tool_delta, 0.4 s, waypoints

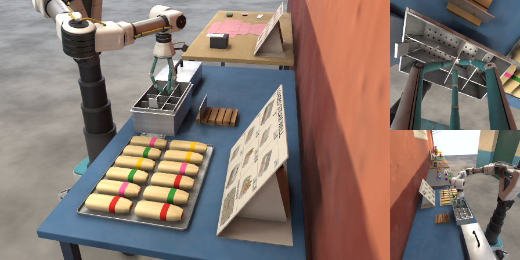R -124 562 1341, -1 100 2, -32 2 -95, 22, tips 0 -16 199, 17 9 200, -14 8 199. Base. Camera 689, -1 49 87, 100 1 0

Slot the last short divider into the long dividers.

R546485486500501554499t500500500i498499500m500501501 B500500500
